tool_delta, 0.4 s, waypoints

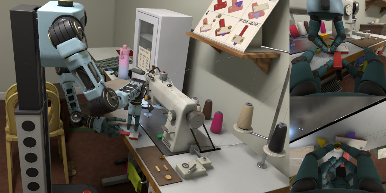R -3 708 1270, -6 100 1, 1 1 -100, 14, tips 19 -15 131, 19 15 131, -19 10 130, -19 -11 130. L -62 714 1249, 99 8 -15, -15 0 -99, 112, tips 19 70 129, 19 -59 132, -19 -18 131, -19 18 131. Base. Camera 738, 3 39 92, 100 -8 0

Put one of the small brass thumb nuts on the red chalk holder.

R500495500501500536486t500503499i500495498m500500500r500499500 L500500500500500500499t500499500i500501500m500513495r500487495 B500500500
